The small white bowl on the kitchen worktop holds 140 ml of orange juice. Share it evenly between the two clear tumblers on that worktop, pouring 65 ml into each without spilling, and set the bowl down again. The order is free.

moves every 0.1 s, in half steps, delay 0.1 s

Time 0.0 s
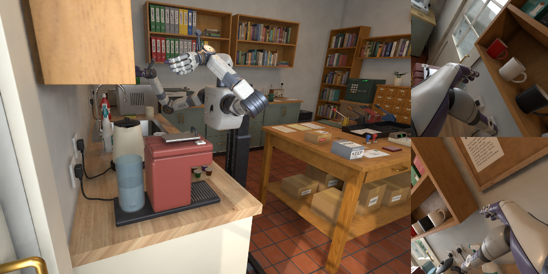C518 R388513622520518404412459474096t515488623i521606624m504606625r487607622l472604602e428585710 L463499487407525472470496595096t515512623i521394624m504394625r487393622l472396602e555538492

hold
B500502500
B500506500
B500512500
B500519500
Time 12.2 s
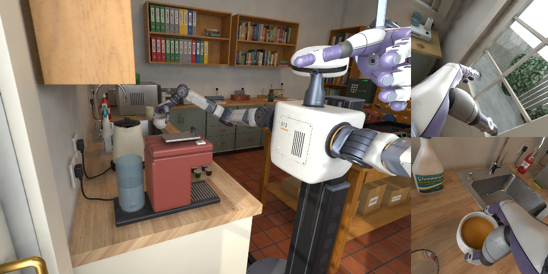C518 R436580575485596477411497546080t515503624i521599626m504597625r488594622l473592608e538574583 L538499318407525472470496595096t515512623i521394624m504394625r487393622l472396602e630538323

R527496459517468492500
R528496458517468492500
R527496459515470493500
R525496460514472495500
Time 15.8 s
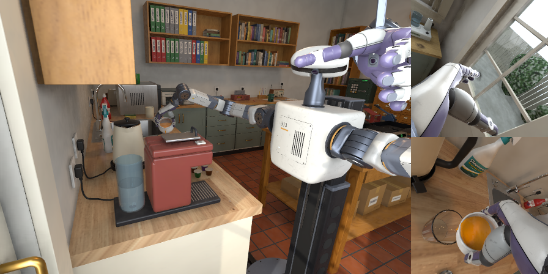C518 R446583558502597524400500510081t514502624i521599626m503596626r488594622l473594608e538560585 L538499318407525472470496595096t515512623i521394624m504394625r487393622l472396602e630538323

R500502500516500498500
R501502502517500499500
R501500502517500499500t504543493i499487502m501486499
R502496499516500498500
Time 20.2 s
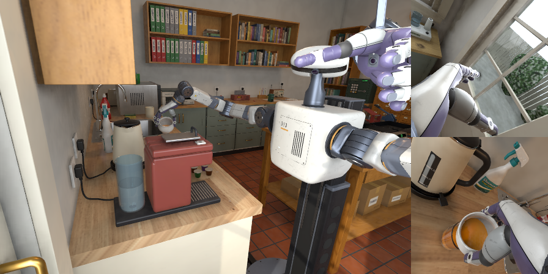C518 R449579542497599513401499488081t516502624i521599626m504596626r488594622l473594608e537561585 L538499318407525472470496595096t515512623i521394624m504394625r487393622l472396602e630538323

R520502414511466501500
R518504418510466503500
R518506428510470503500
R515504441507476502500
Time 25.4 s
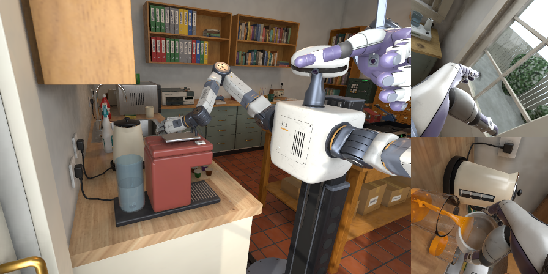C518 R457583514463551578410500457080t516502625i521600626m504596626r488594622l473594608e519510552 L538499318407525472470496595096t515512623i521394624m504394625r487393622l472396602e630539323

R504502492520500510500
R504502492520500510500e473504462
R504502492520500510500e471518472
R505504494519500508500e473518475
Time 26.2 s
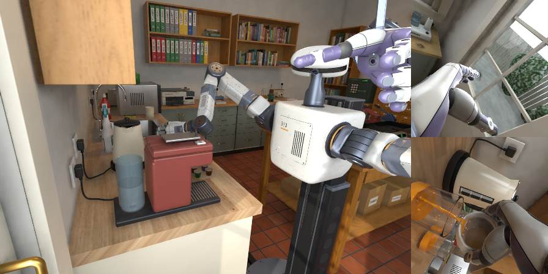C518 R458584513461540583410500457080t516503625i521600626m504596626r488594622l473594608e514512547 L538499318407525472470496595096t515512623i521394624m504394625r487393622l472396602e630538323

R496492511464500483500e544510570
R496494508462500484500e544516567
R498494507462500484500
R499494506464500483500
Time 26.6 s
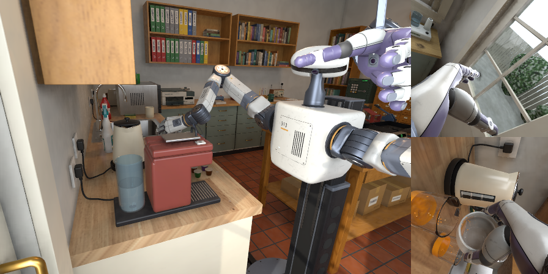C518 R457583514467563570410500457080t516503625i521600626m504596626r488594622l473594608e523515561 L538499318407525472470496595096t515512623i521394624m504394625r487393622l472396602e630539323

R496494505464500483500
R496496505465500484500t501543493i500489502m500484499
R496492505462500484500
R498486507462500484500
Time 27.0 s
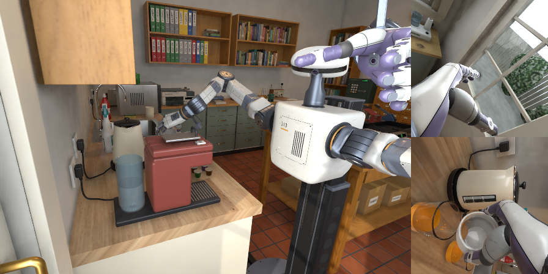C518 R457583515476582552410500457081t515502625i521600626m504596626r488594622l473594608e529523572 L538499318407525472470496595096t515512623i521394624m504394625r487393622l472396602e630539323

R498480507464500483500
R499478506468500484500
R498484504478500492500
R498492501490500497500
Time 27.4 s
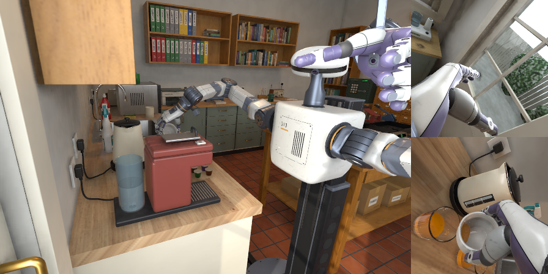C518 R457580515484593533410500457081t515502624i521600626m504596626r488594622l473594608e534532579 L538499318407525472470496595096t515512623i521394624m504394625r487393622l472396602e630539323

hold
hold
hold
hold
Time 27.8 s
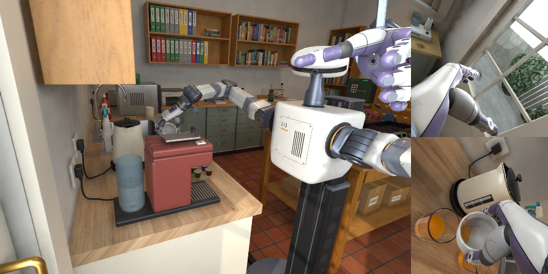C518 R457580515485594532410500457081t515502624i521600626m504596626r488594622l473594608e534532579 L538499318407525472470496595096t515512623i521394624m504394625r487393622l472396602e630539323

hold
hold
hold
hold
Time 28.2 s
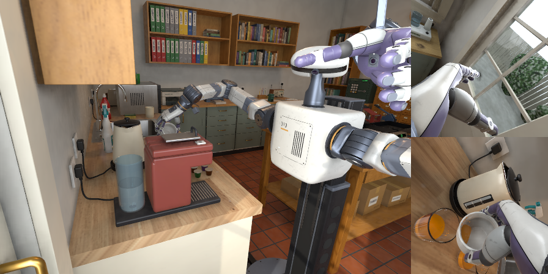C518 R457580515485594532410500457081t515502624i521600626m504596626r488594622l473594608e534532579 L538499318407525472470496595096t515512623i521394624m504394625r487393622l472396602e630539323

hold
hold
hold
hold
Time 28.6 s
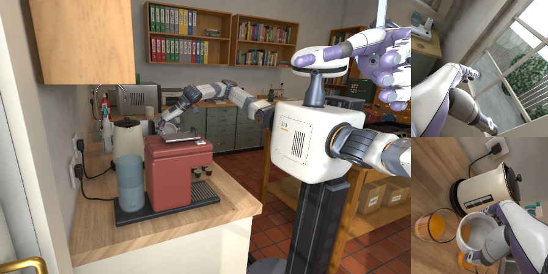C518 R457580515485594532410500457081t515502624i521600626m504596626r488594622l473594608e534532579 L538499318407525472470496595096t515512623i521394624m504394625r487393622l472396602e630539323

hold
hold
hold
hold
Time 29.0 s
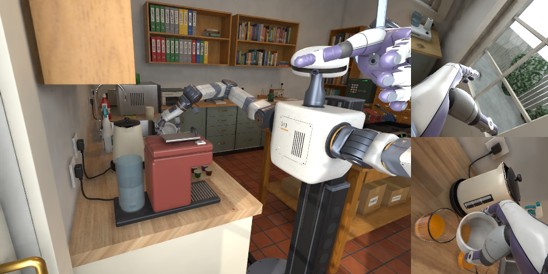C518 R457580515485594532410500457081t515502624i521600626m504596626r488594622l473594608e534532579 L538499318407525472470496595096t515512623i521394624m504394625r487393622l472396602e630539323

R499498506497502500500
R495496514496506501500t503544493i498489502
R489492529491514502500e507536515
R485490542486520501500
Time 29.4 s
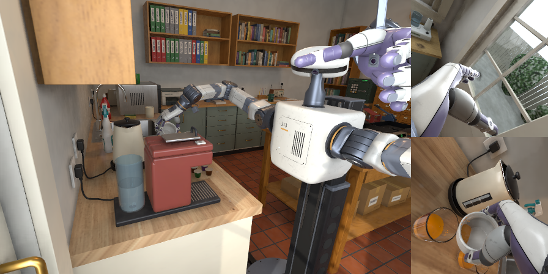C518 R456580518486594530408498461081t515502625i520600626m503596626r488594622l473594608e534536580 L538499318407525472470496595096t515512623i521394624m504394625r487393622l472396602e630539323

R478490557481526502500
R476492567478530504500
R473496576478532504500
R471498580476534506500
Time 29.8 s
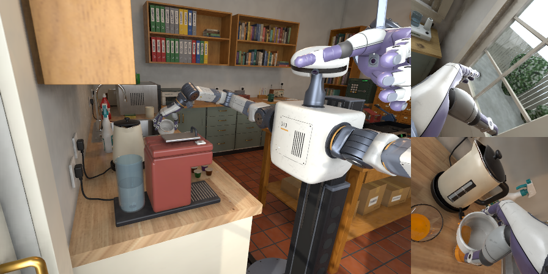C518 R451578530488598518402492480081t515502625i520600626m503596626r488594622l473594608e537552585 L538499318407525472470496595096t515512623i521394624m504394625r487393622l472396602e630539323

R470500582477534503500
R471502580477532503500
R472502582478532504500
R474502584478534504500
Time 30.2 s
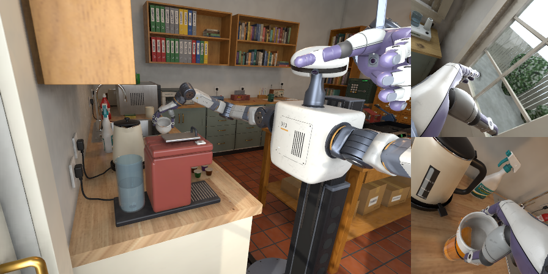C518 R445579545489599504401488504081t515502625i520600626m503596626r488594622l473594608e538569584 L538499318407525472470496595096t515512623i521394624m504394625r487393622l472396602e630539323

R471500583478534504500
R471502583478534504500
R472502582478532504500
R472502582475532504500
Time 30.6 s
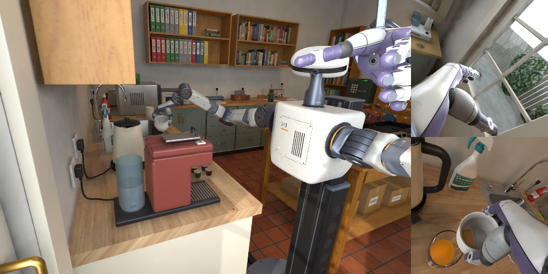C518 R439580562485599491405489529081t515502625i520600626m503596626r488594622l473594608e538575583 L538499318407525472470496595096t515512623i521394624m504394625r487393622l472396602e630539323

R473504579475532504500
R475508575478532504500
R479524564480532503500
R484542551478532504500
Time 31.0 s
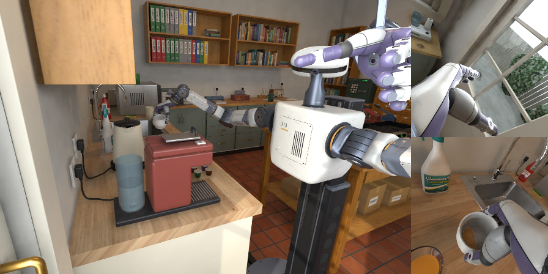C518 R434582576480596479414493550081t515502625i520600626m503596626r488594622l473594608e538577582 L538499318407525472470496595096t515512623i521394624m504394625r487393622l472396602e630539323

R492568532480530503500
R497582515482526503500
R501588504487520503500
R501584502491514502500
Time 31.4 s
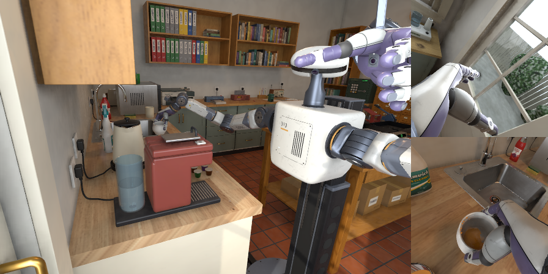C518 R432597580473592471424499565081t515502625i520600626m503596626r488594622l473594608e540587580 L538499318407525472470496595096t515512623i521394624m504394625r487393622l472396602e630539323

R501570502496508501500t502544493i500489502m502485499
R500554500
R502536499
R502522499
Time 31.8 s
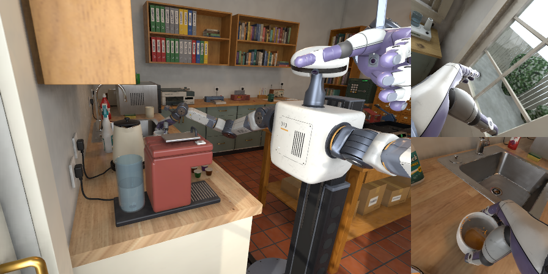C518 R432608580472591470426500568081t514503624i521600626m504597626r488594622l473594608e543593578 L538499318407525472470496595096t515512623i521394624m504394625r487393622l472396602e630539323

R502512499
hold
R500512500
hold
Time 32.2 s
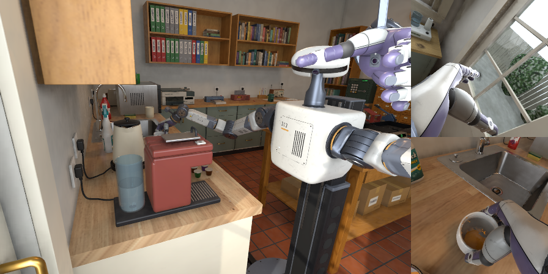C518 R433609580471591470426499568081t514502624i521600626m504597626r488594622l473594608e543594578 L538499318407525472470496595096t515512623i521394624m504394625r487393622l472396602e630539323

hold
hold
R499510498
hold
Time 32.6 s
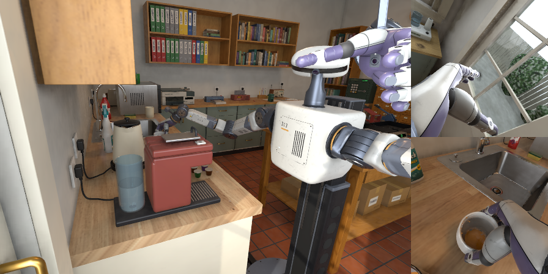C518 R433609580472591470426500568081t515502624i521600626m504596626r488594622l473594608e543594578 L538499318407525472470496595096t515512623i521394624m504394625r487393622l472396602e630539323

hold
hold
Rt504544493m500484500
hold
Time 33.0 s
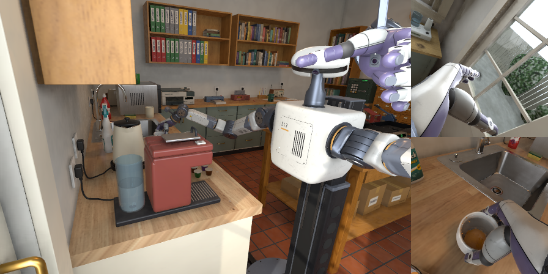C518 R433609580472591470426500568081t515502624i521600626m504596626r488594622l473594608e543593578 L538499318407525472470496595096t515512623i521394624m504394625r487393622l472396602e630539323

hold
hold
hold
hold
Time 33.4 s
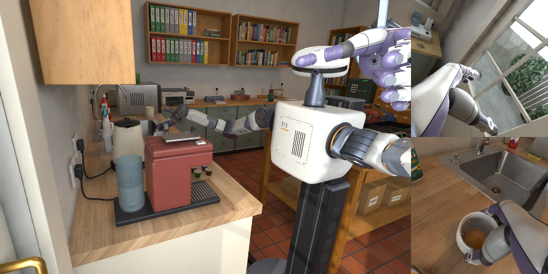C518 R433609580472591470426500568081t515502625i521600626m504596626r488594622l473594608e543593578 L538499318407525472470496595096t515512623i521394624m504394625r487393622l472396602e630539323

hold
hold
hold
hold
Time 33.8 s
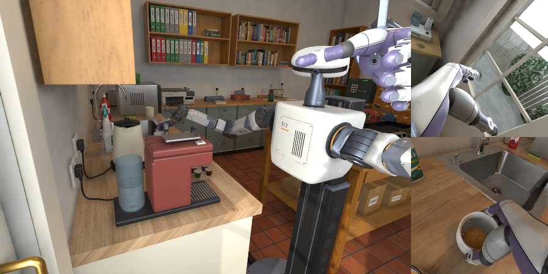C518 R433609580472591470426500568081t515502625i521600626m504596626r488594622l473594608e543593578 L538499318407525472470496595096t515512623i521394624m504394625r487393622l472396602e630539323

hold
hold
hold
hold
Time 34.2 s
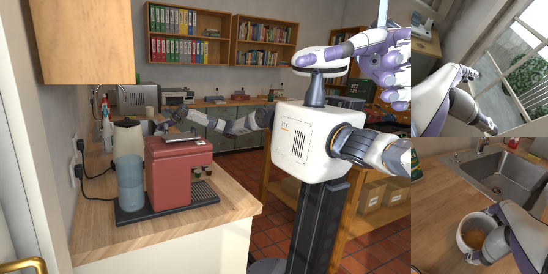C518 R433609580472591470426500568081t515502625i521600626m504596626r488594622l473594608e543593578 L538499318407525472470496595096t515512623i521394624m504394625r487393622l472396602e630539323

hold
R498500501500500500500
hold
hold
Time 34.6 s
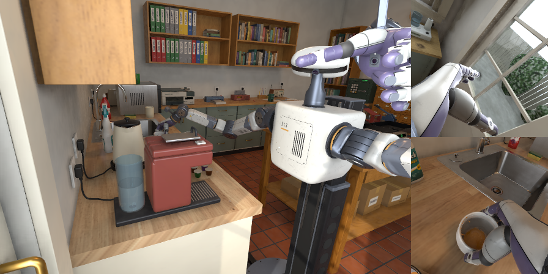C518 R432609580472591469426500568081t515502625i521600626m504596626r488594622l473594608e543593578 L538499318407525472470496595096t515512623i521394624m504394625r487393622l472396602e630539323

hold
hold
R500498500
hold
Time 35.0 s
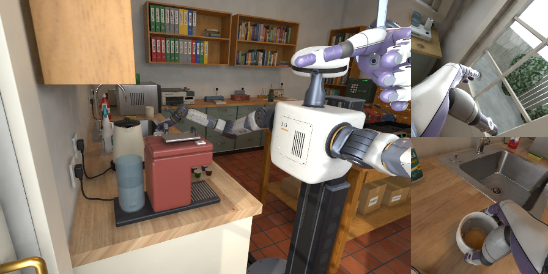C518 R432609580472591469426500568081t515502625i521600626m504596626r488594622l473594608e543593578 L538499318407525472470496595096t515512623i521394624m504394625r487393622l472396602e630539323

Rt502544493
hold
R500500500t501527499i500493502m501491500l500501500
Rt500505500i500499500m500498500
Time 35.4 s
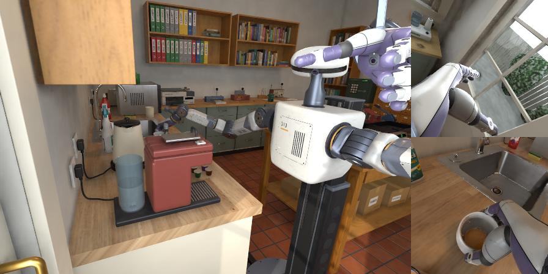C518 R432609580472591470426500568081t515502625i521600626m504596626r488594622l473594608e543593578 L538499318407525472470496595096t515512623i521394624m504394625r487393622l472396602e630539323

Rt500498500i500502499m500502500r500502500l500501499
Rt500497500m500504500r500504500l500503499
Rt501498500r500505500
Rm500501500r500503500l500503499
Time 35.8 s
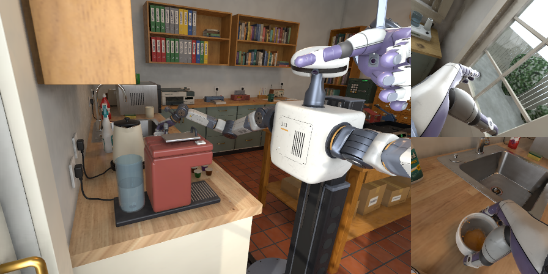C518 R432609580472591470426500568087t515497624i521599626m504600626r488597622l472597606e543593578 L538499318407525472470496595096t515512623i521394624m504394625r487393622l472396602e630539323

R500502500t501488498i500505499m500506500r500510500l500508496
R502508499t500487498i500507498
R502510499i501508497
Rt499499500i500504499m500502499
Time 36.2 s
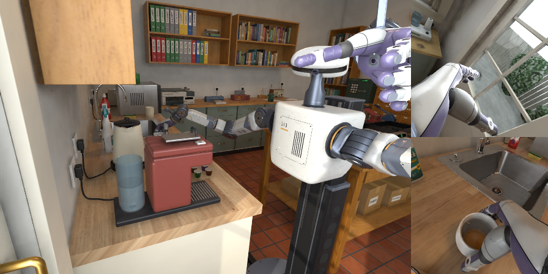C518 R433610580472591470426500568096t515485622i521605624m504605626r487607622l472604602e543594578 L538499318407525472470496595096t515512623i521394624m504394625r487393622l472396602e630539323

R499502498i500501500
Rt500503501
R500500500
R501498502
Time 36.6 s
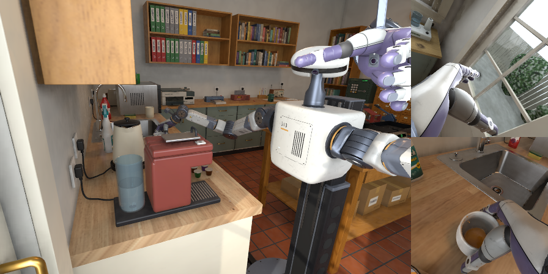C518 R432610580472591470426500568096t515488623i521605624m504606625r487607622l472604602e544594578 L538499318407525472470496595096t515512623i521394624m504394625r487393622l472396602e630539323

hold
R501496502
R501492502
R504486505
